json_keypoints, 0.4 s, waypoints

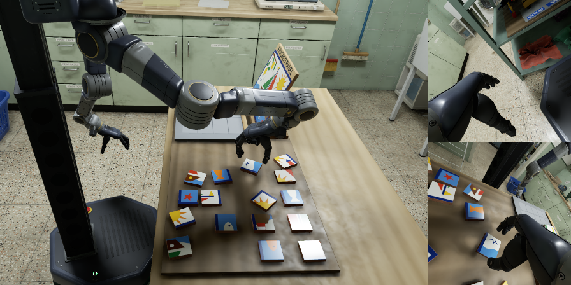R 465 -379 879, 0 0 -100, -69 72 0, 63, tips 15 8 124, 24 86 125, 6 86 125, -10 40 66, -22 39 60. L 104 289 506, 0 0 -100, -100 0 0, 96, tips 15 12 123, 21 -106 124, 4 -106 125, -13 -107 122, -28 -104 102. Base. Camera 14 -1111 1541, 32 74 -59, 93 -36 5
{"right": {"points": [464.4, -378.9, 999.5, 493.6, -409.0, 879.6, 435.8, -349.1, 879.4], "thumb": [15.4, 7.8, 124.5], "index": [23.6, 86.1, 125.4], "middle": [6.0, 86.0, 125.0], "ring": [-9.9, 40.2, 65.7], "little": [-21.6, 39.0, 59.5]}, "left": {"points": [104.7, 289.2, 626.0, 46.4, 289.2, 506.1, 162.4, 289.2, 505.8], "thumb": [15.1, 12.0, 123.1], "index": [21.1, -105.7, 124.2], "middle": [4.0, -106.2, 125.3], "ring": [-12.5, -106.9, 121.5], "little": [-28.1, -104.4, 102.2]}, "base": [0.0, 0.0, 0.000]}

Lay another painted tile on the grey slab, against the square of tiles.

{"right": {"points": [464.3, -379.3, 972.0, 490.7, -406.7, 852.1, 438.1, -352.1, 852.0], "thumb": [15.4, 12.3, 124.5], "index": [23.6, 81.6, 125.4], "middle": [6.0, 81.5, 125.0], "ring": [-9.9, 40.5, 64.8], "little": [-21.3, 39.0, 59.6]}, "left": {"points": [104.5, 289.2, 626.0, 46.3, 289.1, 506.0, 162.3, 289.2, 505.9]}, "base": [-0.2, -0.1, 0.000]}
